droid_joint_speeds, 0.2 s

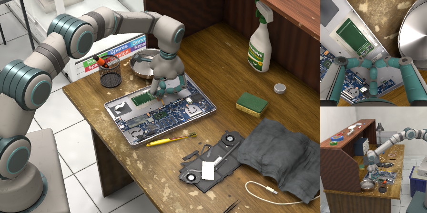R joints -39 44 23 55 5 60 4, 567 390 10, -8 4 -100, 84 54 -5, 11, tips 0 -15 161, 13 8 161, -13 7 161. Camera 194 -957 1361, 18 68 -71, 96 -28 -3

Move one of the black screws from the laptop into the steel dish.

[0.00, 0.03, 0.00, -0.01, 0.00, -0.02, 0.00, 0.94, 0.000, 0.000, 0.000, 0.000, 0.000, 0.000, 0.000, 0.000, 0.000]
